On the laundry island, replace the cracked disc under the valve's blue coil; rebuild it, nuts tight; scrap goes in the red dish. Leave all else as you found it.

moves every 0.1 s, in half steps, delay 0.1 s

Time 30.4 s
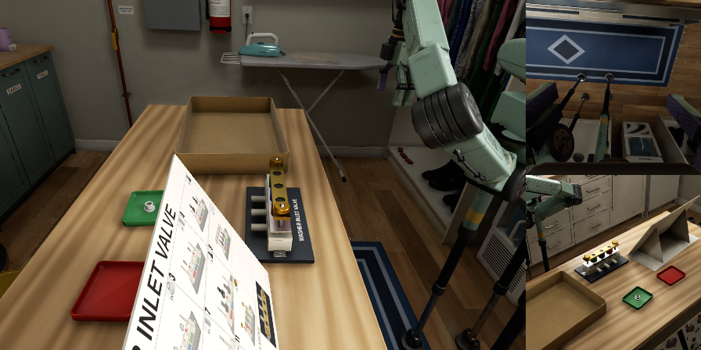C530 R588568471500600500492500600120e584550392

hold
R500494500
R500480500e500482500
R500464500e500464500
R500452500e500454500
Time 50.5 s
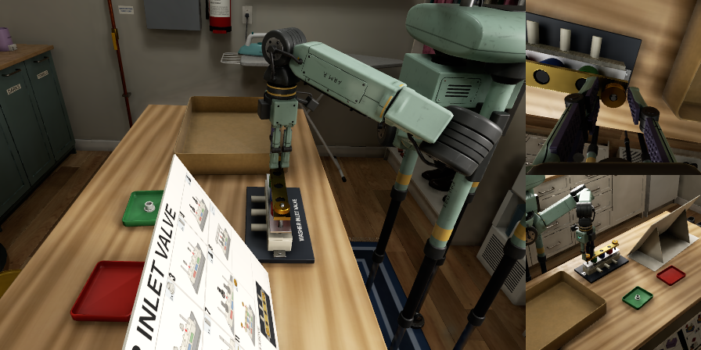C530 R512592427500600500486500599036e584556379

hold
R500500500500504500500
R500500500500500500487
hold
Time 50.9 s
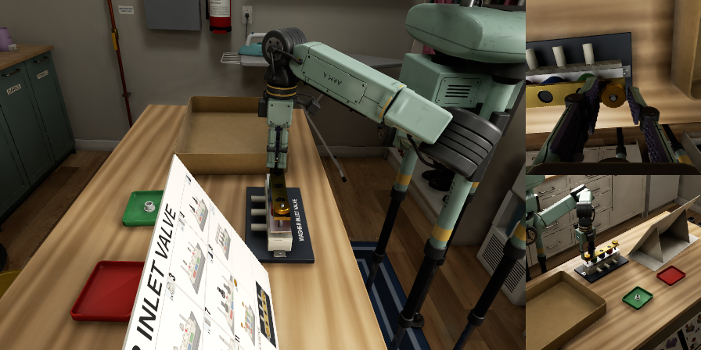C530 R512592427500600500507500600036e584556379

hold
hold
hold
hold
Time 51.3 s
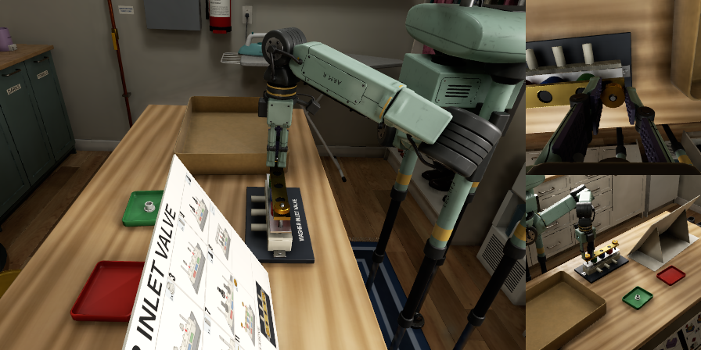C530 R512592427500600500507500600028e584556379

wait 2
R501500498498454499500e514470508
R501500498498408499500
R501500498500386500500e516468512
R501500498500384500500e510484507
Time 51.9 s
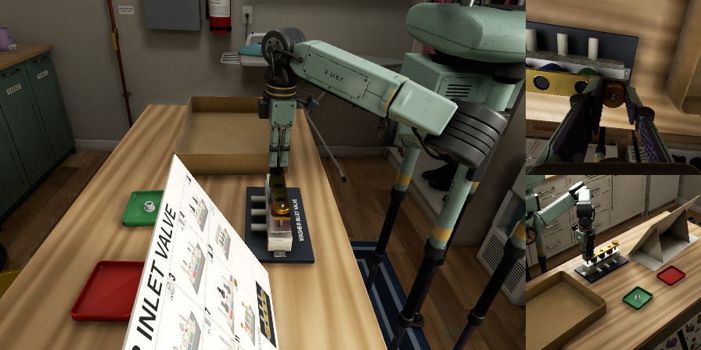C530 R512592427500600500475500597027e587551381

R501500498500382500500e505492504
R500500500500382500500e497504498
R500500500500386500500e497500500
R500500500500386500500e502496501
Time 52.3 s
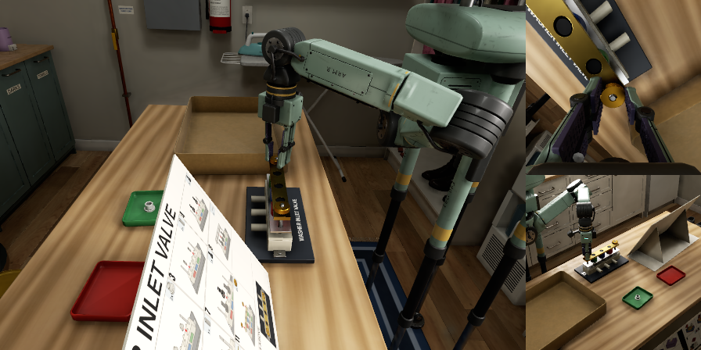C530 R512591427500600500411500547027e587550381

R500500500500384500500e498504499
R500500500500386500500e500500500
R500500500500384500500e502498501
R500500500500384500500e498504499
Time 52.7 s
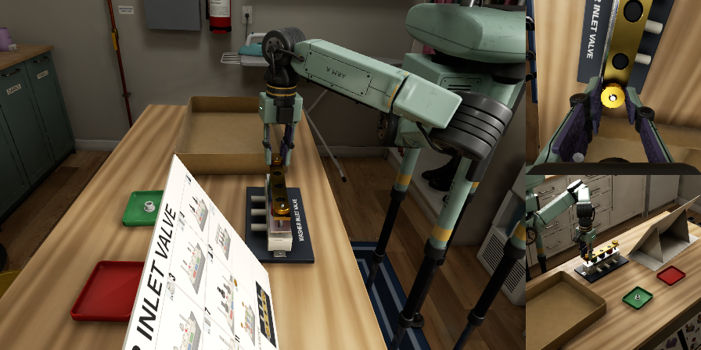C530 R512591427500600500406500466027e588550381

R500500500500386500500e500500500
R500500500500388500500e500498500
R500500500500386500500e497506498
R499500502500382500500e500500500
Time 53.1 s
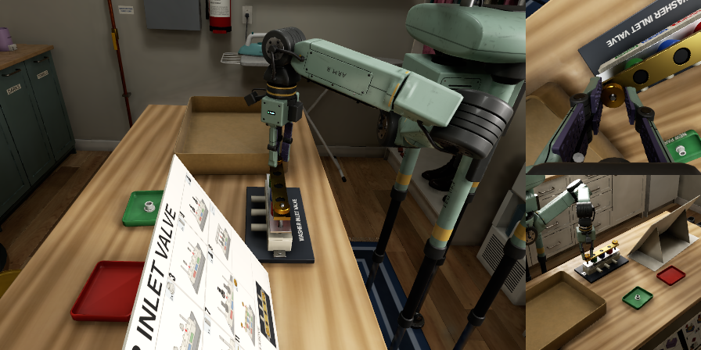C530 R512591427500600500453500412027e588549381

R499500502500386500500e500496503
R499500502500386500500e498504499
R500500500500388500500e500500500
R498500499500386500500e502496501
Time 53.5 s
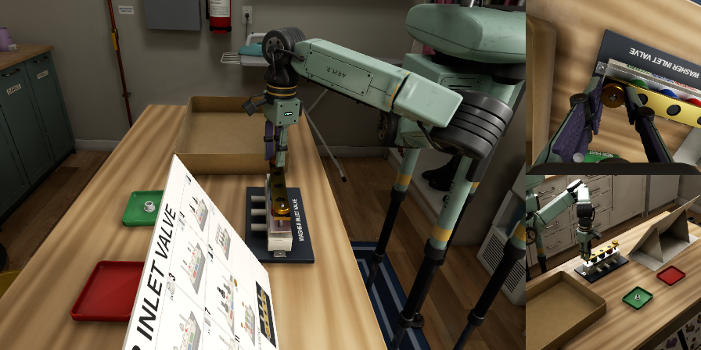C530 R512591427500600500544500410027e587550381

R498500499500384500500e497504498
R498500499500384500500e500500500
R498500499499386502500e500496503
R498500499497386500500e496504499
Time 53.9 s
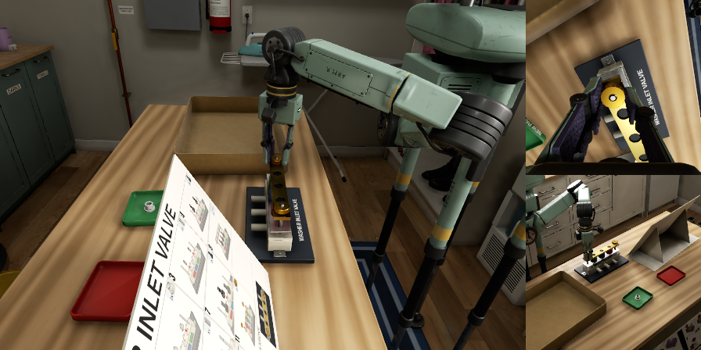C530 R512591427500600501596500473027e588550381

R498500499500386500500e499498502
R498500499500390500510e502496501
R498500499500430500508
R498500499500472500500e498502499
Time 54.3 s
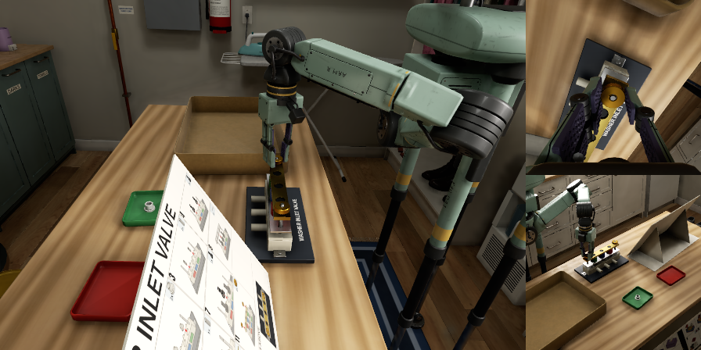C530 R512591427500600500591500542027e588549381

hold
R500500500500508500500
R500500500500548500500
R500500500500590500500
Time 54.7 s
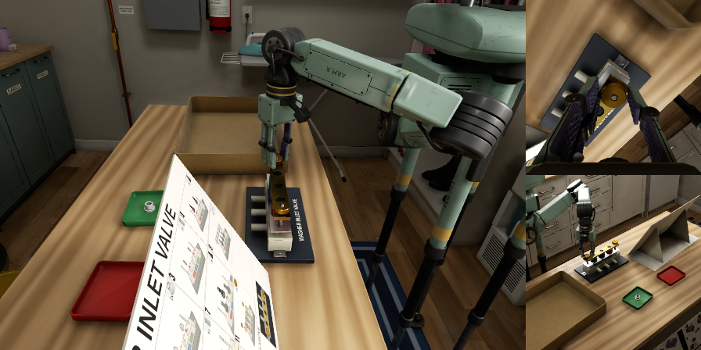C530 R512591427500600500580500559036e587550381

R500500500500610500500e486526492
R500500500498614499500e498502499
R502500501498614499500e498502499
R500500500500616500500e500500500
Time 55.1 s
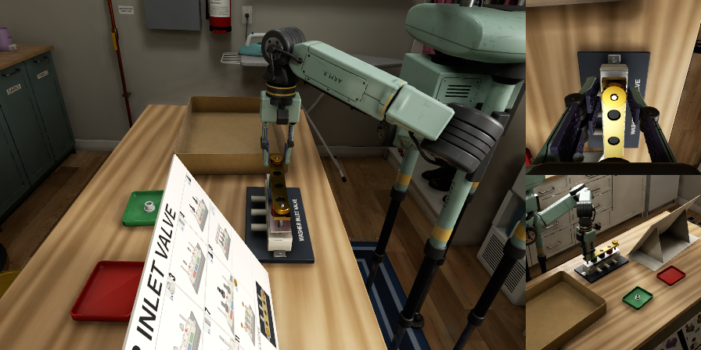C530 R512591427500600500600500492036e585554380

R500502500500616500500e500508497
R501500498500614500500e501504498
R500500500500614500500e504494501
R500500500500612500500e503498500
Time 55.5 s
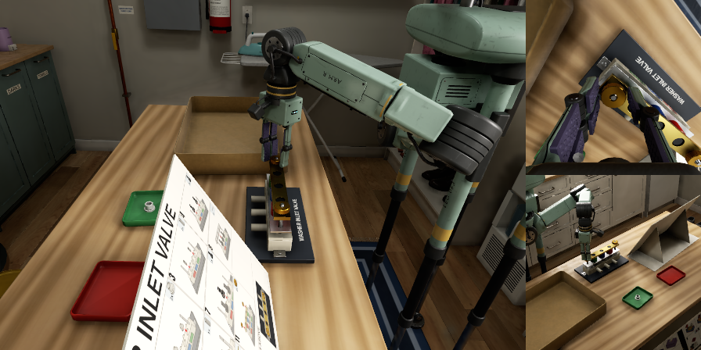C530 R512591427500600500568500426036e584556379

R500500500500614500500e498504499
R500500500500614500500e500502500
R500500500500616500500e498504499
R500500500500614500500e500500500
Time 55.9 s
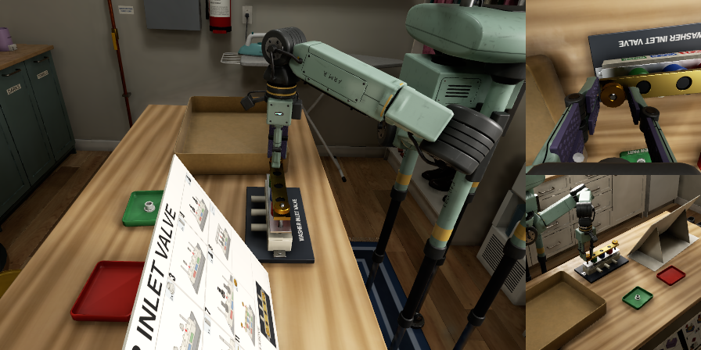C530 R512591427500600500491500400036e585555379

R500500500500612500500e502496501
R500500500500614500500e500500500
R500500500500614500500e499498502
R500500500500614500500e496504499
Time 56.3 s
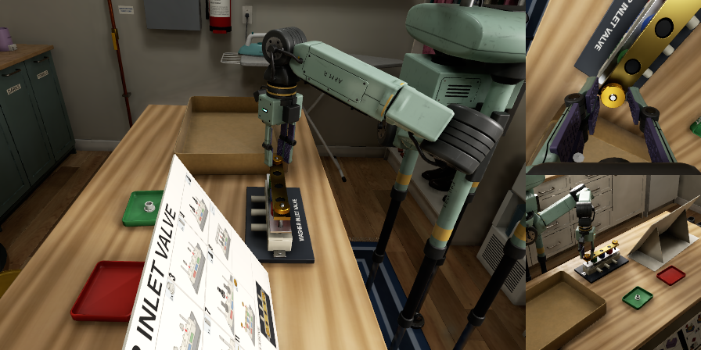C530 R512591427500600500420500439036e585555379

R500500500500614500500e497502500
R500500500500614500500e503492502
R500500500498616499500e502496501
R500500500500614500500e497502500
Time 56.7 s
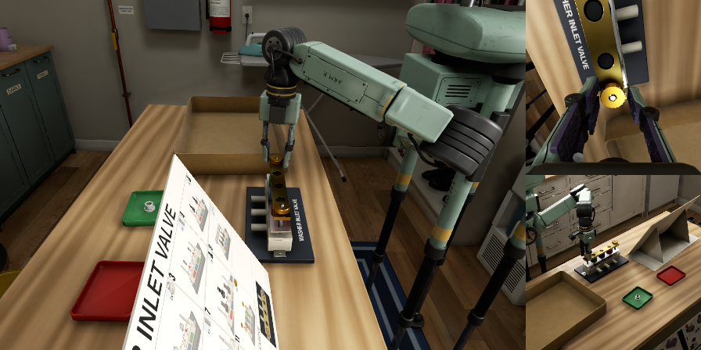C530 R512591427500600500404500529036e585555379

R500500500500616500500e497502500
R500500500500614500500e500498500
R502500501500614500500e502496501
R500500500500608500500
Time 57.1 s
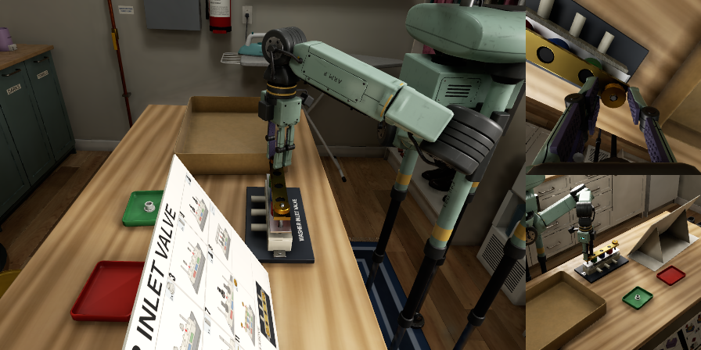C530 R512591427500600500457500590036e585555379

R500500500500570500500
hold
R500500500498504499500
R500500500498500499487e503490502
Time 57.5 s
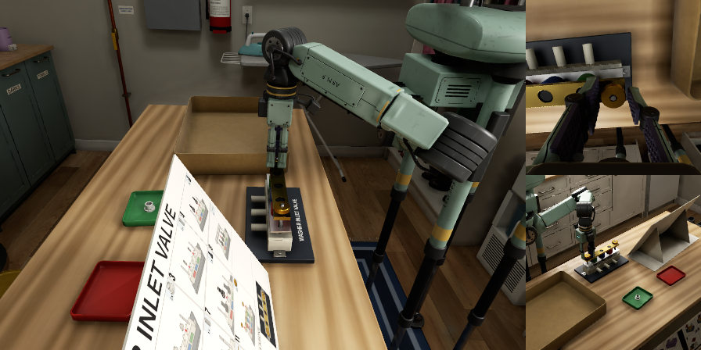C530 R512591427500600500507500600036e583559379

Re503492502
hold
hold
hold
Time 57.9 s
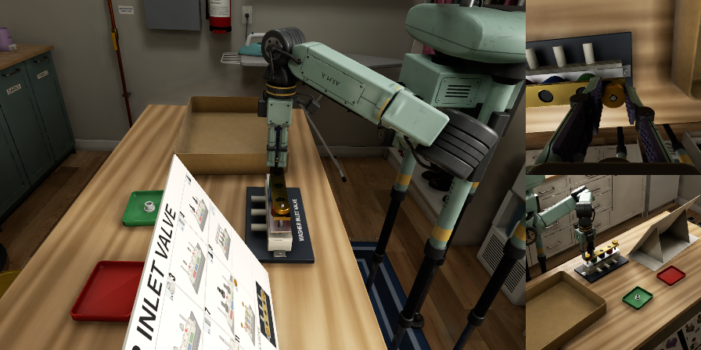C530 R512591427500600500507500600027e583557379

hold
hold
hold
R500500500500454500500
R500500500500406500500
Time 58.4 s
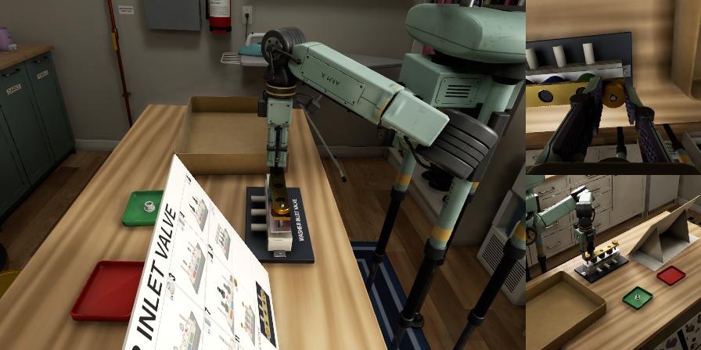C530 R512591427500600500505500600027e583557379

R500500500500386500500
R500500500500384500500e517470510
R500500500499386502500e506492502
R500500500499388502500e501500498
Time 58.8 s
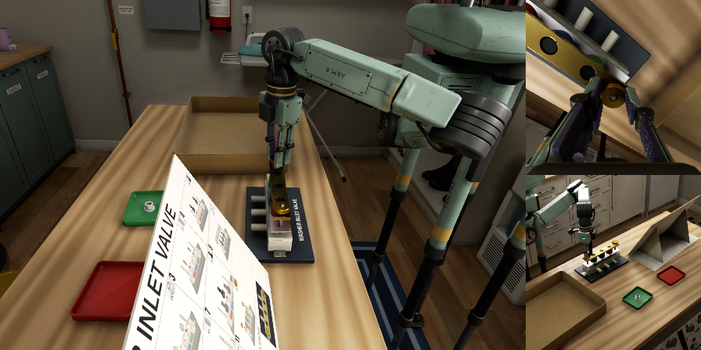C530 R512591427500600500430500571027e587550381

R500500500500384500500e500500500
R500500500500386500500e500500500
R500500500500386500500e500500500
R500500500500384500500e501502498
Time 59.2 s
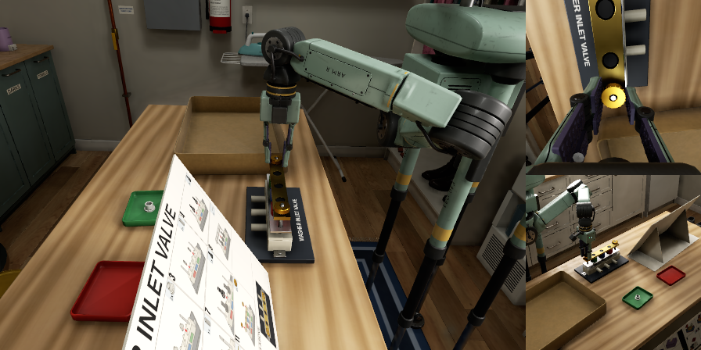C530 R512591427500600500400500497027e587550381

R500500500500384500500e500502500
R500500500500386500500e500500500
R500500500499384502500e500500500
R500500500499384502500e500500500
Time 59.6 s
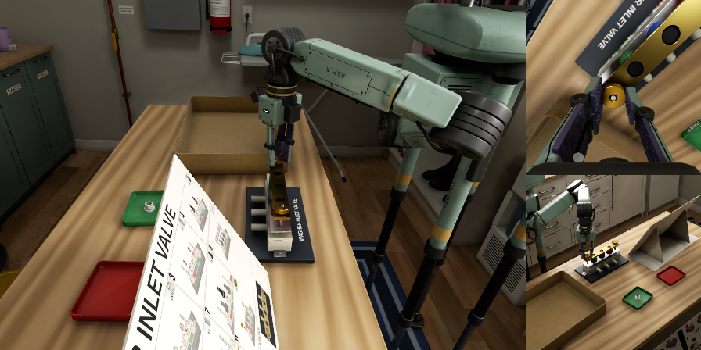C530 R512591427500600500436500423027e587550381

R500500500500384500500e500500500
R500500500500384500500e500500500
R500500500500386500500e500500500
R500500500500386500500e500500500
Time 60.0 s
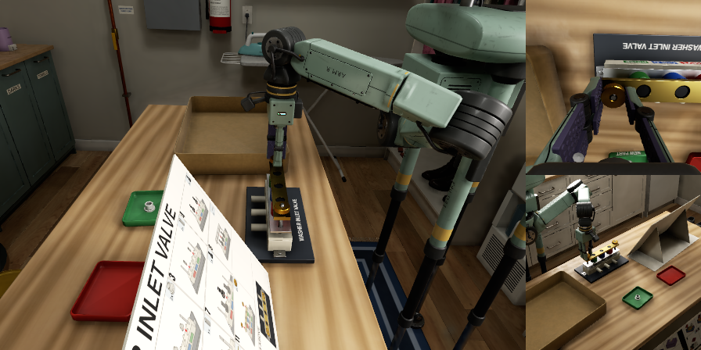C530 R512591427500600500504500400027e587550381

R500500500500384500500e500500500
R500500500500384500500e500500500
R500500500500384500500e500500500
R500500500500384500500e497502500
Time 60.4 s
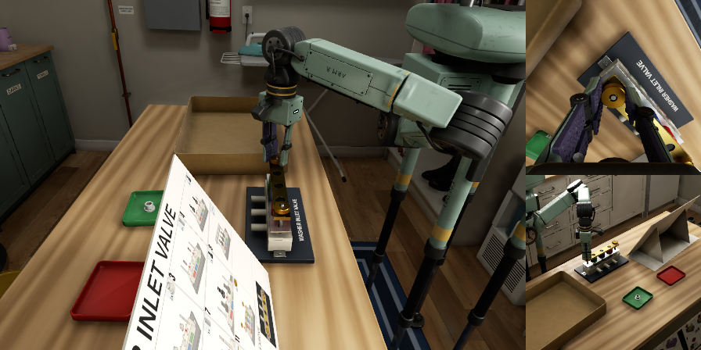C530 R512591427500600500583500444027e587550381

R500500500500386500500e496500502
R500500500500386500500e499498502
R500500500500386500500e502492504
R500500500498392499510e499496502
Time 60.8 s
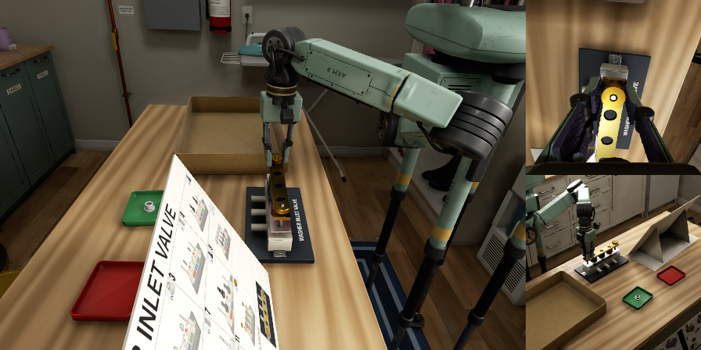C530 R512591427500600500597500524027e588550381

R500500500498430499509
Re498502499
hold
R500498500500508500500
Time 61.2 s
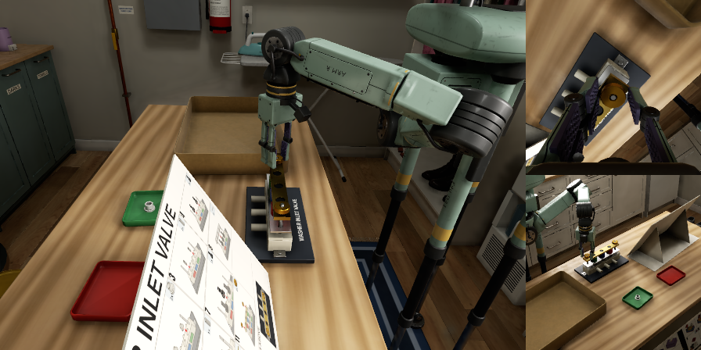C530 R512591427500600500579500561036e587549382

R500498500500546500500
R500500500500586500500
R500502500500606500500e487528491
R500502500500612500500e494516495
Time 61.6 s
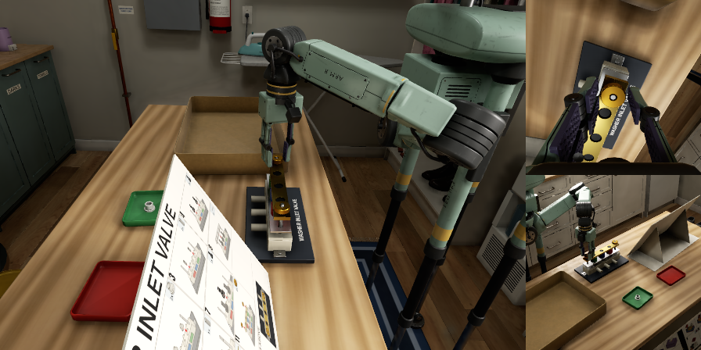C530 R512591427500600500597500523036e585553380

R500500500500612500500e497508498
R500500500500614500500e500500500
R500500500500610500500e502496501
R500500500500612500500e500494503
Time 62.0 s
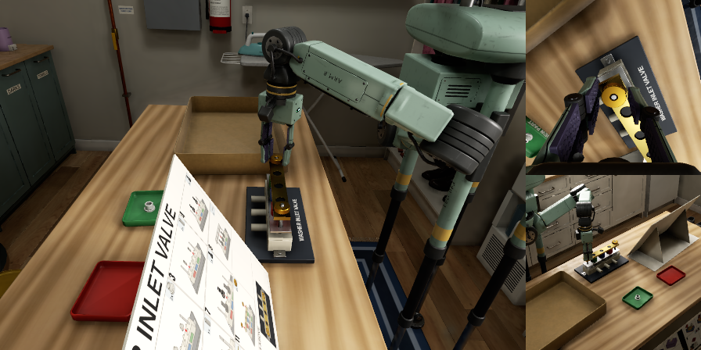C530 R512591427500600500583500444036e584555379

R500500500500610500500e502496501
R500500500500610500500e498504499
R500500500500612500500e500500500
R500500500500614500500e497502500
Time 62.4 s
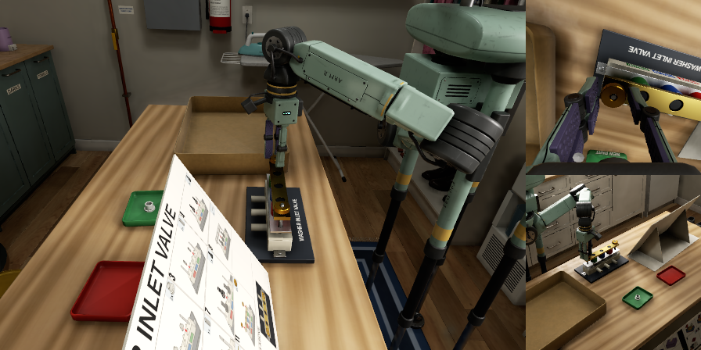C530 R512591427500600500528500404036e585555379

R501500498500612500500e497502500
R500500500500612500500e500500500
R500500500500612500500e502496501
R500500500500612500500e502496501
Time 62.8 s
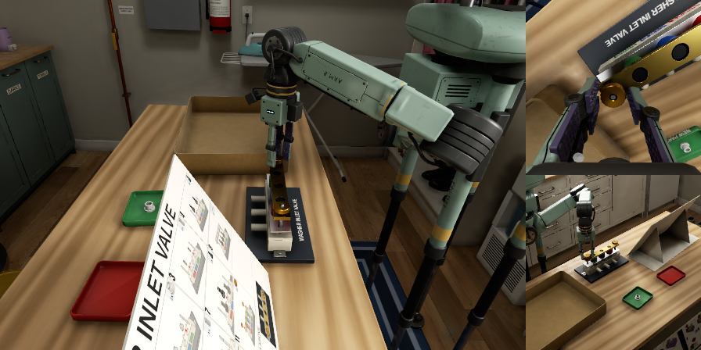C530 R512591427500600500448500414036e585555379

R500500500500614500500e502496501
R500500500500612500500e496504499
R500500500500610500500e500502500
R500500500500610500500e497504500
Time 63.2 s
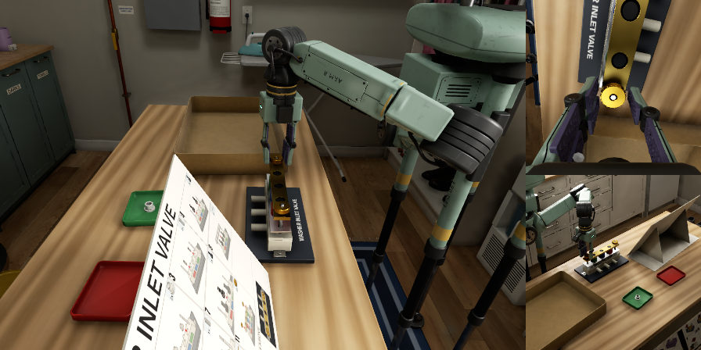C530 R512591427500600500401500490036e585555379

R500500500500610500500e498504499
R500500500500604500500e498502499
R500500500500564500500
R500500500500526500500
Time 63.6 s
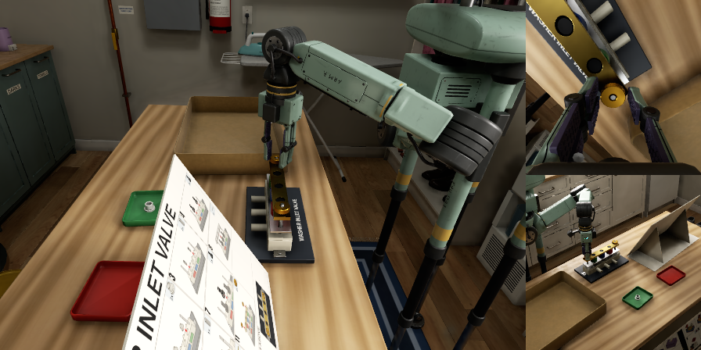C530 R512591427500600500416500555036e584556379

hold
R500500500500500500486
hold
hold
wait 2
